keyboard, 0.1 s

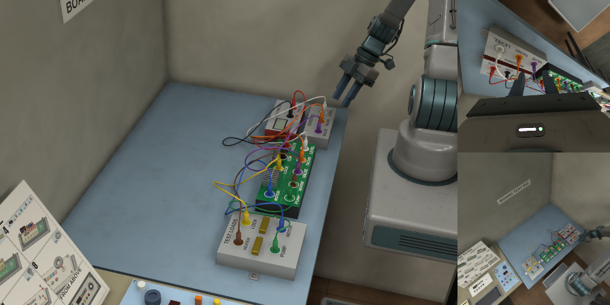R 336 872 1479, -43 88 -20, 41 0 -91, 36. Base. Camera 1008, 1 58 81, 100 -1 0

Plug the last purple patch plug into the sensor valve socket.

> d7 r11 w3 i2 l3 z3
